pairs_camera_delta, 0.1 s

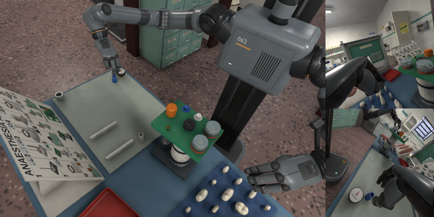R -227 -187 948, -6 65 76, 52 67 -54, 36, tips 17 21 124, 26 73 125, 6 73 125, -13 40 67. L 224 163 519, -61 37 70, 74 -5 67, 0, tips 15 -38 123, 24 -49 124, 6 -50 124, -13 -51 121. Base. Camera 723, 7 -63 -77

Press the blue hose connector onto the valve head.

R: position x=+0 y=+1 z=+2 thumb thumb_x=+0 thumb_y=+0 thumb_z=+0 index index_x=+0 index_y=+0 index_z=+0 middle middle_x=+0 middle_y=+0 middle_z=+0 ring ring_x=+0 ring_y=+0 ring_z=+0 | L: position x=+0 y=+0 z=+0 thumb thumb_x=+0 thumb_y=-3 thumb_z=+0 index index_x=+0 index_y=-3 index_z=+0 middle middle_x=+0 middle_y=+0 middle_z=-1 ring ring_x=-1 ring_y=-1 ring_z=+0
